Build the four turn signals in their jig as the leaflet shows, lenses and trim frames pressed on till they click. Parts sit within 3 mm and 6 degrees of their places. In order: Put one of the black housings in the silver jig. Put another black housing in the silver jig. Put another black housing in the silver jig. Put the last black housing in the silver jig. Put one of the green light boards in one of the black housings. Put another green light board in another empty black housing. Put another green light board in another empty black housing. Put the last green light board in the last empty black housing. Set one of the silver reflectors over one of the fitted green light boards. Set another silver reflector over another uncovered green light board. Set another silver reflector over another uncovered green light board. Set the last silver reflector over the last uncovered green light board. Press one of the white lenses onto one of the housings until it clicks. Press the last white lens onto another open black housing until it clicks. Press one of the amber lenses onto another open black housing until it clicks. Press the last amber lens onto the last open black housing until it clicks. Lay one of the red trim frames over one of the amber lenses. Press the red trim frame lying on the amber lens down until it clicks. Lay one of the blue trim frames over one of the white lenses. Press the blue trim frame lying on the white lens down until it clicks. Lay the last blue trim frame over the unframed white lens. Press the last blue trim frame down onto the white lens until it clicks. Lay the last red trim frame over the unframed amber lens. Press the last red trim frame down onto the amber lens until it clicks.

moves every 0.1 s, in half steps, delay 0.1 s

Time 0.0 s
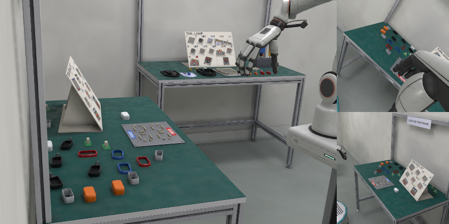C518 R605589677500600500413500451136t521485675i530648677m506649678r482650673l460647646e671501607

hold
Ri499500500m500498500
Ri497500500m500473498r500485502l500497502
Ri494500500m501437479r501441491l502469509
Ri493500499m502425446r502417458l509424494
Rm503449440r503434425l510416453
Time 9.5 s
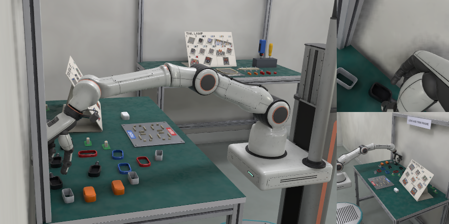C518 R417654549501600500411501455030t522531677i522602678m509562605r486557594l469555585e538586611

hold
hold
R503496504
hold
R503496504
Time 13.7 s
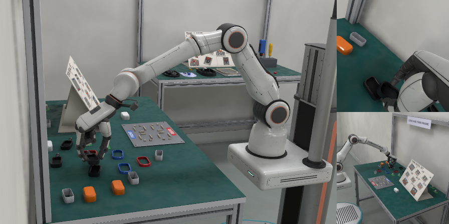C518 R445652583499600500409499458019t521539676i522595678m509564589r485561579l469560572e565549629

R561498596
R560498598502502497500
R557498596502502497500
R556498597500502496500
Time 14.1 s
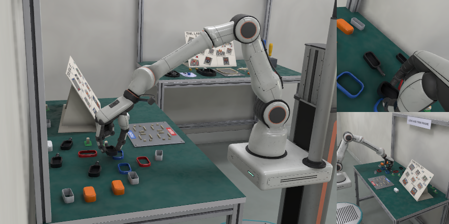C518 R458652603498600500408498460019t521539676i522595678m509564589r485561579l469560572e578541637

R554498596500502496500
R555500599502504497500
R552498600
R551498602501502498500
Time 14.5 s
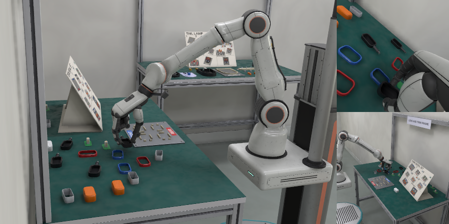C518 R470653625499600500407499462019t521539676i522595678m509564589r485561579l469560572e588537643

R548498602501502498500
R546500601501504498500
R544500602
R542500606502502497500
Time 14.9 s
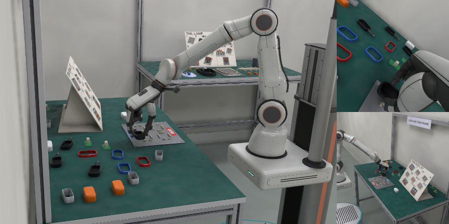C518 R481652646499600499407499464019t521539676i522595678m509564589r485561579l469560572e597535646

R539498607502502497500
R536498607501504498500
R535498606
R532498603502502497500
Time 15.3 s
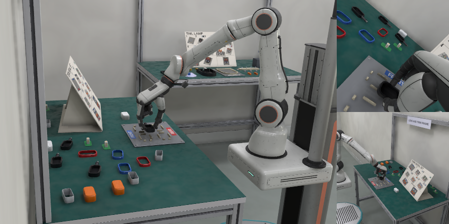C518 R489653669499600500406499467019t521539676i522595678m509564589r485561579l469560572e599535649

R526500588502502497500
R519504565
R511504538
R504500518
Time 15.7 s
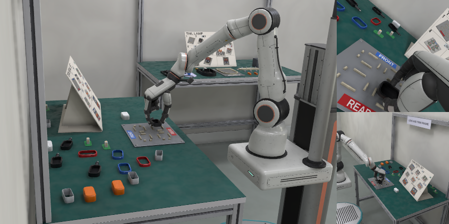C518 R495653688500600499405499468019t521539676i522595678m509564589r485561579l469560572e597535654

hold
hold
hold
hold
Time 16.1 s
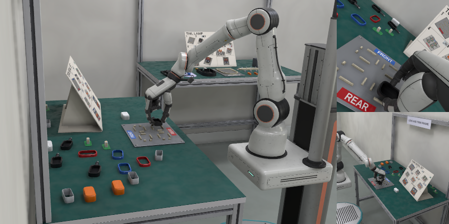C518 R496653690500600500405500468019t521539676i522595678m509564589r485561579l469560572e597536654

R501500498
hold
R499500497
hold
R501498498
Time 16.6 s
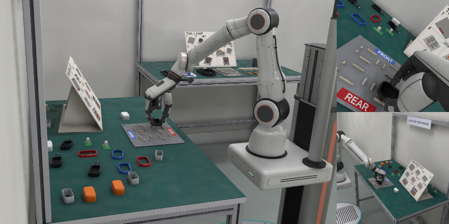C518 R496653690500600500405500468019t521539676i522595678m509564589r485561579l469560572e597536654

hold
hold
R504504493503500504500
R509510489503500506500
R508512490
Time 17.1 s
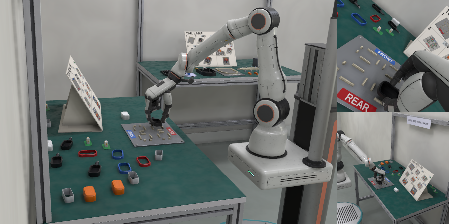C518 R496654689499600501405499468019t521539676i522595678m509564589r485561579l469560572e597536654

R504512497
R500514500
R500514500
hold
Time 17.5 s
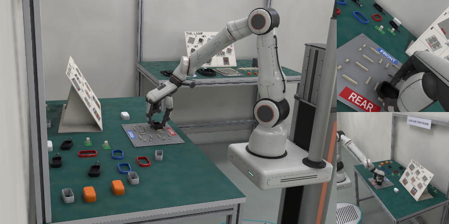C518 R496657688498600502405498468019t521539676i522595678m509564589r485561579l469560572e597536654

hold
R501504498t501510498i501490498
Rt500503499i500497499
Rt500499500i500501500
Rt500499500i500501500
Rt500498500i500502500
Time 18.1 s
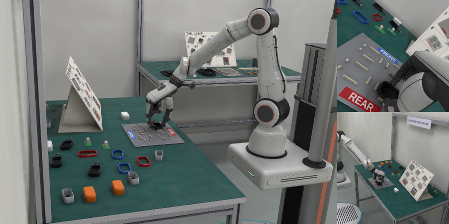C518 R496658688497600502405498468021t521538676i521596678m509564589r485561579l469560572e597536654

Rt500498500i500502500
R500500500t500493500i500506500m500499503r500499502l500499502
R500492500t500490500i500509500m500499508r500498506l501498505
R497472496t501491500i500506500m500499508r501495507l502496506
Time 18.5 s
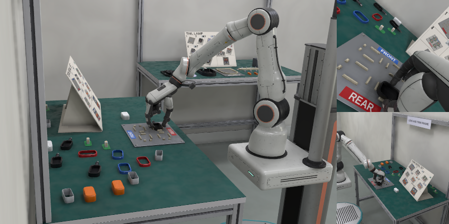C518 R496658688498600502405498468026t521535676i521600678m509563589r485561580l469559572e597536654

R491454488t500497500i500501500m500500509r500498508l501499505
R469458462500502500500m500500508r500500505l500500505
R446472438m500500507r500501505l500500504
R433486424500504500500t500501500r500500503
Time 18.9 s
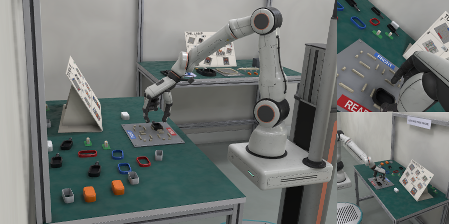C518 R493650685497600501405498469035t521527676i521605678m509562601r486558589l469557580e599535652

R428494419500504500500r500500503l501500502
R428498416r500499502l501500502
R428498416499502502500
R428500416499504502500l500499501
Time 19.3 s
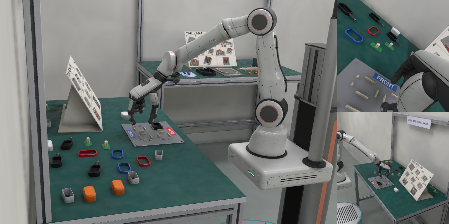C518 R478649667499600502404500471034t521528676i521605678m509562605r486557593l470556583e594536650

R427500418499504502500
R427498418498504503500
R428498419
R429498417499502502500
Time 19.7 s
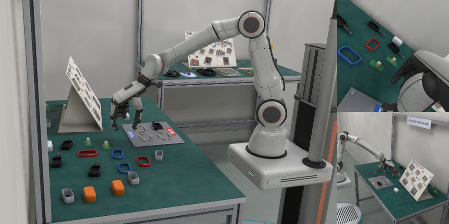C518 R462649649500600501404500473034t521528676i521605678m509562605r486557594l469555584e584539648

R428498416499504502500
R428498416
R427498418498504503500
R428500419
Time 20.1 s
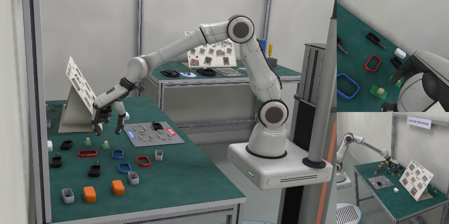C518 R446649631500600501403501475034t521528676i521605678m509562605r486557594l469555584e572544643

R427500418499502502500
R428498419499504502500
R427498418
R430500420500504504500
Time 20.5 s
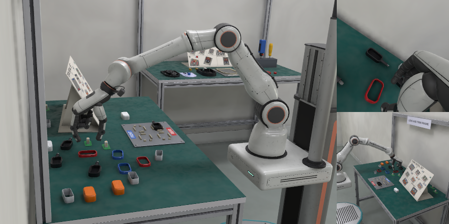C518 R430649613501600501402501478034t521528676i521605678m509562605r486557594l469555584e559552637

R427500421
R429500422499502502500
R436504430499502502500
R453516449
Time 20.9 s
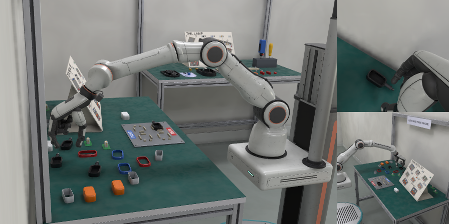C518 R415649595501600501402501480034t521528676i521605678m509562605r486557594l469555584e545566629

R470524467498502503500
R486518488
hold
hold
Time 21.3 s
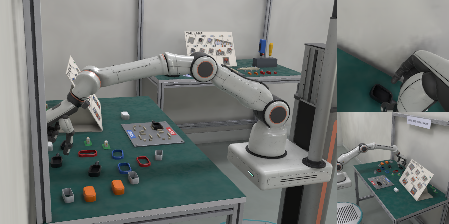C518 R408653587501600500402501481034t521528676i521605678m509562605r486557594l469555584e538578624

hold
hold
hold
hold
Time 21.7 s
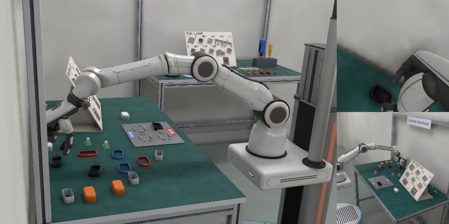C518 R407653587500600500402500481034t521528676i521605678m509562605r486557594l469555584e539577624

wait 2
R506502497
R511506492
R512508491
R508510493
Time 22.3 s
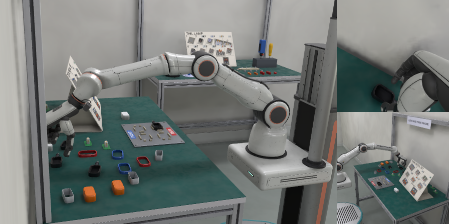C518 R409654586500600500402500481034t521528676i521605678m509562605r486557594l469555584e539576624

R504518497
R502526501
R503520502
hold
